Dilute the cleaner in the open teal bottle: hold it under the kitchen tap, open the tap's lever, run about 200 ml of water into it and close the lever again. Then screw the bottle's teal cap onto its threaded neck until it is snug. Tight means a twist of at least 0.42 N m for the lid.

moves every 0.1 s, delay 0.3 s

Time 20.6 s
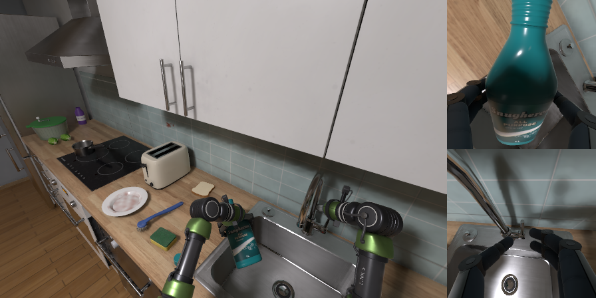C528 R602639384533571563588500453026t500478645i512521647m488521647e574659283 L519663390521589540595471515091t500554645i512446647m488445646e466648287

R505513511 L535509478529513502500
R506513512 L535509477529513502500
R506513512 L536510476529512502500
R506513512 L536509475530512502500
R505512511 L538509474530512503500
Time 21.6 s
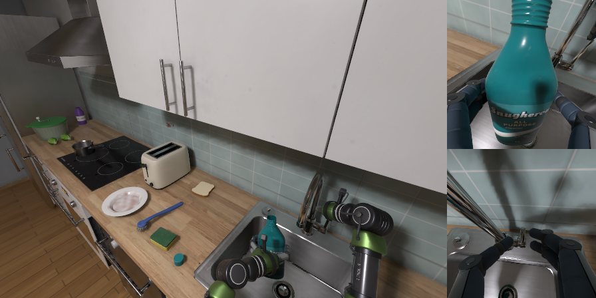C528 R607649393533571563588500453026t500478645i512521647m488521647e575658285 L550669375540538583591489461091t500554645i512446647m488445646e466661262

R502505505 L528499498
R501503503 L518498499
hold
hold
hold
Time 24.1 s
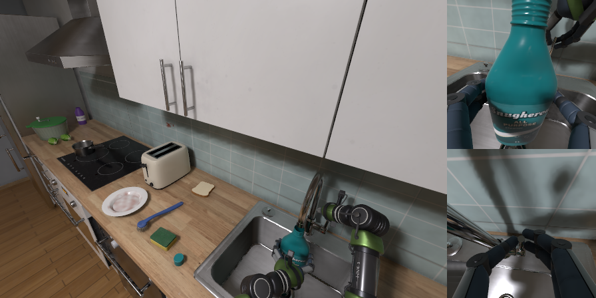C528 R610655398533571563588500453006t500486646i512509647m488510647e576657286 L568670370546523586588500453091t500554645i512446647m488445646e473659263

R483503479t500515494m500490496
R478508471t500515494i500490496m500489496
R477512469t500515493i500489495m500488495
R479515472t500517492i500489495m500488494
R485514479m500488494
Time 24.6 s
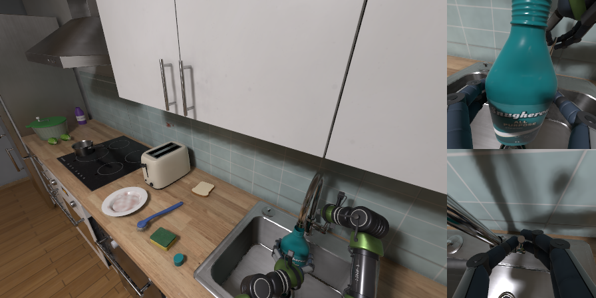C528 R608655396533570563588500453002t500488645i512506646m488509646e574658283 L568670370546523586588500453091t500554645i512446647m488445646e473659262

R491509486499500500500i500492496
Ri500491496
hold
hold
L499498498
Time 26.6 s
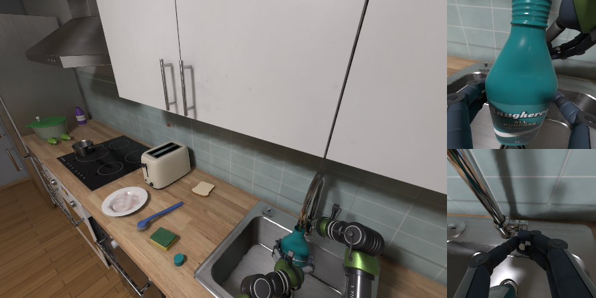C528 R601660387533570563589500454000t500491644i512503645m488498642e569663273 L568670370546523586588500453091t500554645i512446647m488445646e473659262

hold
hold
R501500495
R505495501
R511489508
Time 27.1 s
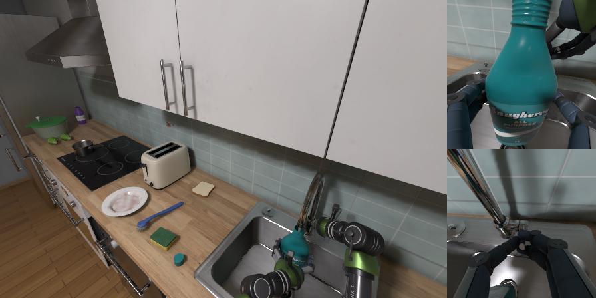C528 R601660387533570563589500454000t500491644i512503645m488498642e569663273 L568670370546523586588500453091t500554645i512446647m488445646e473659262

R519484518 L500498498
R526482527
R528486529
R526491528
R520495519
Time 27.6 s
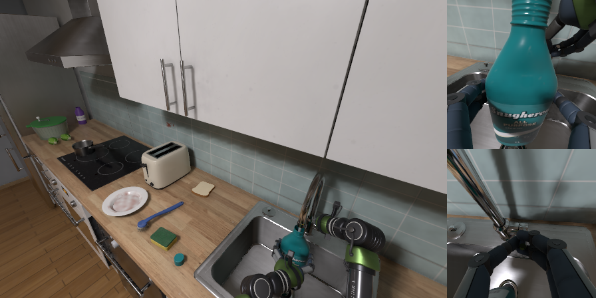C528 R603658390532571562589500454000t500491644i512501644m488498641e572662277 L568670370546523586588500453091t500554645i512446647m488445646e473659263

hold
Rt500515493i500488494m500501503
hold
hold
hold
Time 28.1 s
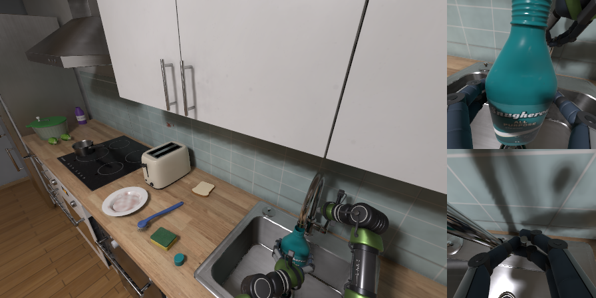C528 R610655399532572562589500454000t500491644i512505647m488494638e577656287 L568670370546523586588500453091t500554645i512446647m488445646e474659263

R505498499t500508497i500494497m500501501 L495499498
R503498498t500501500i500501500m500501500 L489499497
Rt500499500i500502500m500502500 L482500496
R503496497t500498500i500503500m500504501 L478500496
R502488496t500497499i500504499m500506501 L473502496500502500500
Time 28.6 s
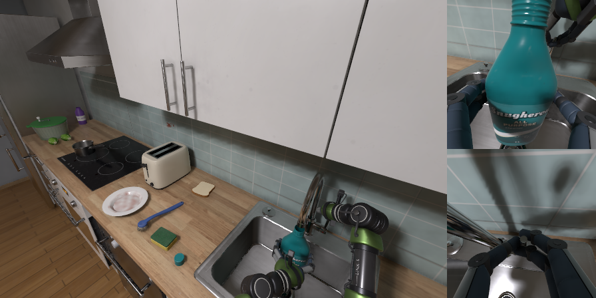C528 R610655399532572562589500454000t500491644i512505647m488493639e577656287 L568670371546523586588499453091t500554645i512446647m488445646e474659263

R499478492t500492500i500512499m500515504 L469505497500505500500
R494474479500498499500t500484501i500522499m500530508 L464507500500507500500
R487476464499496499500t500478502i500522500m500541509 L460508501500509500500
R477485450498494500500t500474501i500524500m500537506 L458508503500511500500
R470493442497492500500t500483500i500518500m500527502 L457508503500512500500
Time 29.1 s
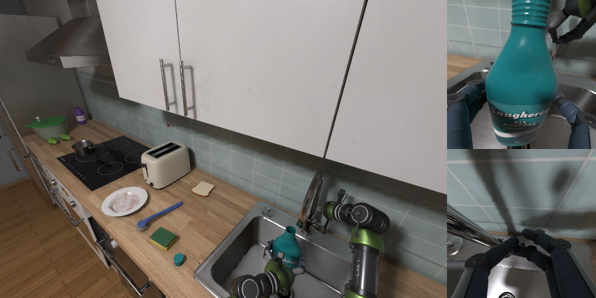C528 R610653398533571562589500453000t500486644i512511647m488494637e576656287 L559671369547524585587500451091t500554645i512446647m488445646e467662259

R462498439497491500500m500514500 L459507504500512500500
R457500440497490500500t500497500 L462508503500510500500
R450499445496489500500i500502500 L467507503500509500500
R445497450496488501500t500499500 L471506502500508500500
R439494459496487501500 L476504501500507500500
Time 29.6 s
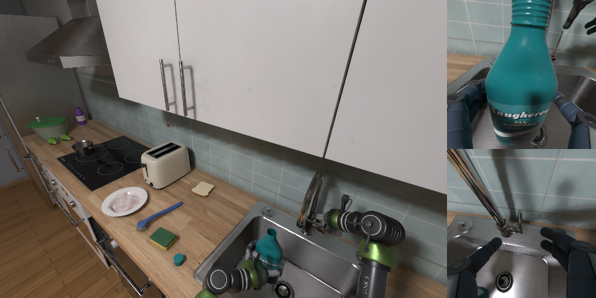C528 R601647380528572563592499461065t500458646i512540646m488540647e573661278 L543675370559524577579500439091t500554645i512446647m488445646e460663259

R435493467495487502500 L480504500500505500500
R430491477495487502500 L487502500
R428491485494487503500
R427491494494487503500
R427491502494487503500 L499499499500501501500
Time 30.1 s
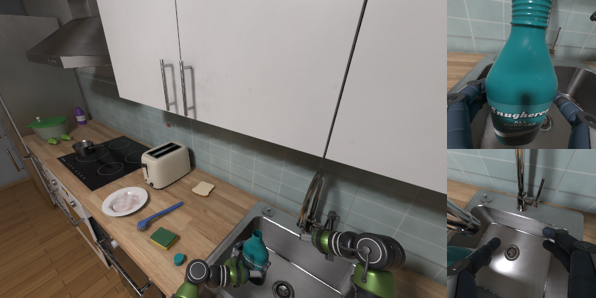C528 R580646361517576563597498476068t500457646i512542646m488542646e565666266 L532678371568524570572499431091t500554645i512446647m488445646e457663262

R427491508493487503500
R428492512493488502500
R428493515492488502500
R428495516492489501500
R428498516491489501500
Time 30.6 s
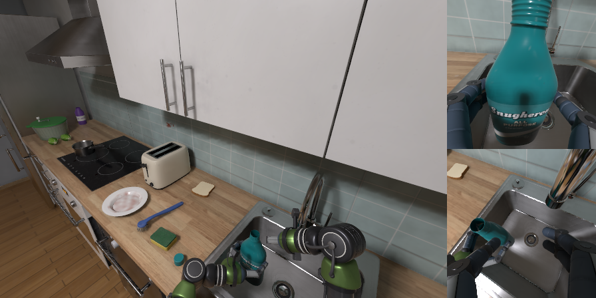C528 R551643359504581558600500493068t500457646i512542646m488542646e560665271 L531678372568524569571500429091t500554645i512446647m488445646e456663262

R428501516491489500500
R428505515489488499500
R429509515488488498500
R430514514487487497500
R431519513486487497500
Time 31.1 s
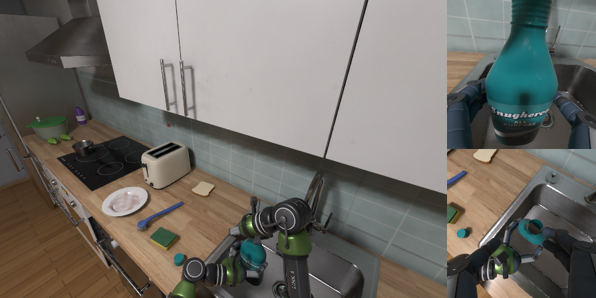C528 R522642366495588548600501509068t500457646i512542646m488542646e551659285 L531679371568525569571500429091t500554645i512446647m488445646e457663262

R432524511485487496500
R433528510485487495500
R435532508485487495500
R436534506485486494500
R440537502485487494500
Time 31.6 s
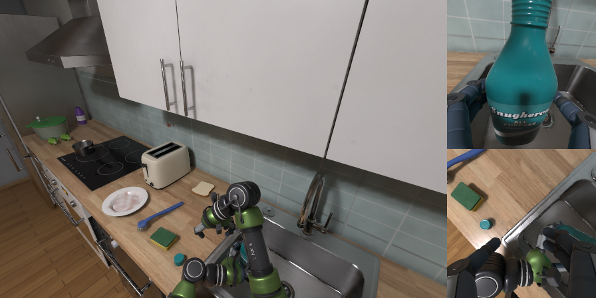C528 R493648371492595529597500526068t500457646i512542646m488542646e538650297 L531679371568525569571500429091t500554645i512446647m488445646e457663262

R445539498486488495500
R458540495489491496500
R473538495493493498500
R487528496
R495515497499498500500
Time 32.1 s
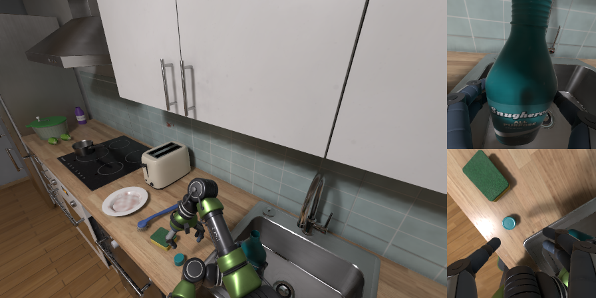C528 R468663373498600507590499543068t500457646i512542646m488542646e524637306 L531679371568525569571500429091t500554645i512446647m488445646e457663262

hold
hold
hold
hold
hold
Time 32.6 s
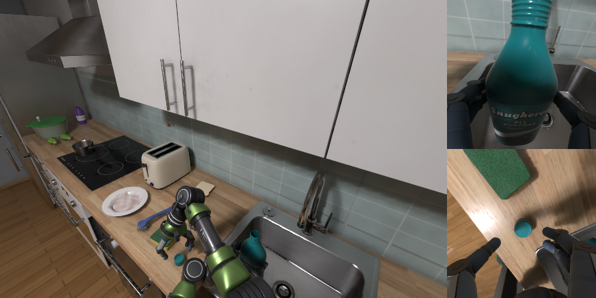C528 R461673372500600500587500549068t500457646i512542646m488542646e520634307 L531679371569525569571500429091t500554645i512446647m488445646e457663262

R502499499 L501499499
L502499499
hold
L501499499
hold
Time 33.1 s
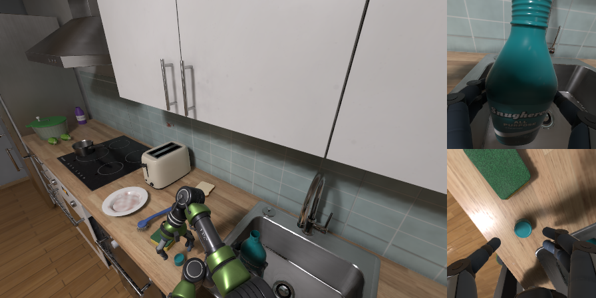C528 R461673372500600500587500549068t500457646i512542646m488542646e520634307 L531679371569525569571500429091t500554645i512446647m488445646e457663262

hold
R501508499t500505500i500495500m500495500
R501517500
R501526500t500505500i500495500m500495500
R500528500t500505500i500495500m500495500
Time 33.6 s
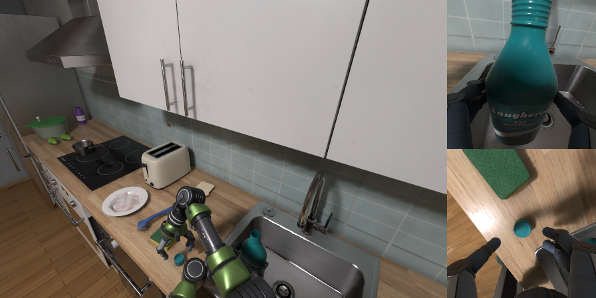C528 R461673372500600500587500549068t500457646i512542646m488542646e520634307 L531679371569525569571500429091t500554645i512446647m488445646e457663262

R500526499t500505500i500495500m500495500
R500521499t500505500i500495500m500495500
R501513499t500505500i500495500m500495500
Rt500505500i500495500m500495500
R501502499t500505500i500495500m500495500
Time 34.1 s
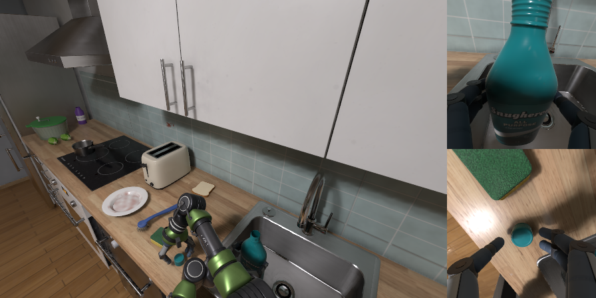C528 R461682372500600500587500549054t500464646i512535646m488536646e521635306 L531679371569525569571500429091t500554645i512446647m488445646e457663262

Rt500505500i500495500m500495500
Rt500505500i500495500m500495500
Rt500505500i500495500m500496500
Rt500505500i500495500m500496500
Rt500501500i500499500m500496500
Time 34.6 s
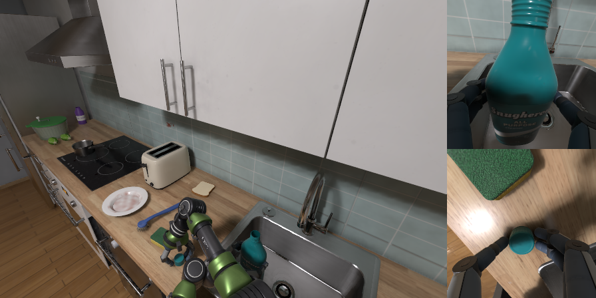C528 R461686372500600500587500549041t500471646i512529647m488529646e521635306 L531679371569525569571500429091t500554645i512446647m488445646e457663262

Rm500496501
Rt500505499i500497499m500498500
Rt500514495i500490497m500493497
Rt500519493i500486496m500489496
R500497499t500517494 L500497499
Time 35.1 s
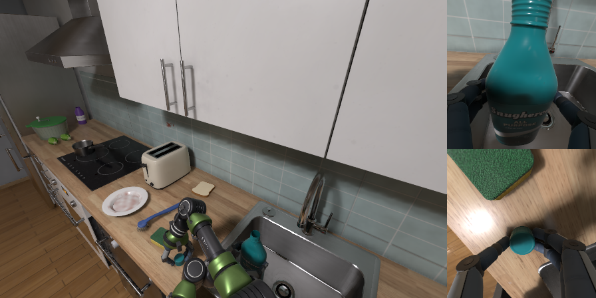C528 R461686372500600500587500549034t500474646i512526647m488524647e521635306 L531679371569525569571500429091t500554645i512446647m488445646e457663262

R500490499t500515495i500486496m500488496e499489502 L500490499e500491502
R500481499e499480502 L500481499e500482502
R500472499e499473502 L500471499e500474502
R501466498e499470502 L501466499e500472502
R501466498e499470502 L501466498e500472502
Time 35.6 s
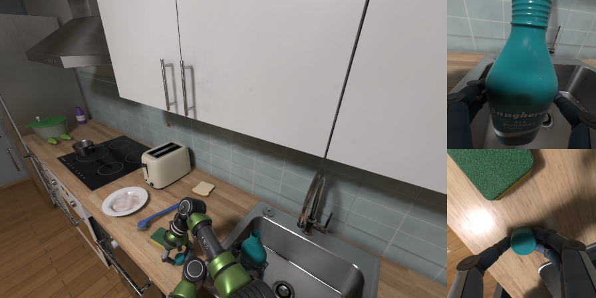C528 R461686372500600500587500549030t500477645i512525646m488524646e521635306 L531678371569525568571500429091t500554645i512446647m488445646e457663262

R501469498e499470502 L501469499e500472501
R501472499e499470502 L500471499e500472501
R500475499e499470502 L500475499e500472501
R500482499e500474502 L500481499e500475502
hold
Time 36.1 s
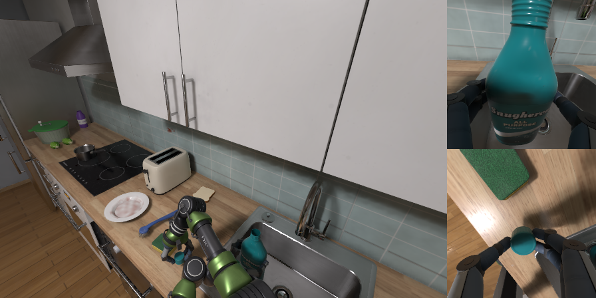C528 R461684372500600500587500549030t500477645i512525646m488524646e521635306 L531677371569525569571500429091t500554645i512446647m488445646e457663262

hold
hold
hold
R498482505502501499500 L495490499
R495465511505502498500 L489480499501502499500
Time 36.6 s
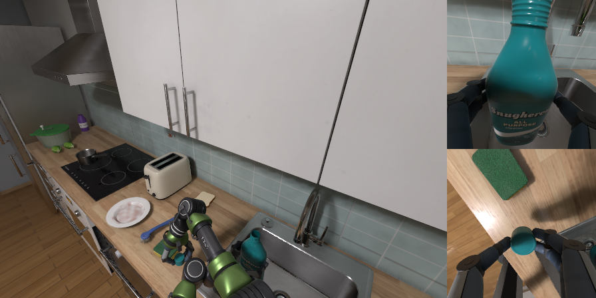C528 R461686372500600500587500549030t500477645i512525646m488524646e521635306 L531679371569525569571500429091t500554645i512446647m488445646e457663262

R493451516507502497500 L479469501501503499500
R492448516507502496500 L469464503500504499500
R492448516507502496500 L455466508500505500500
R493448515507503496500 L443473511500505500500
R494448514508503496500 L434483515500505500500t500474498i500522500
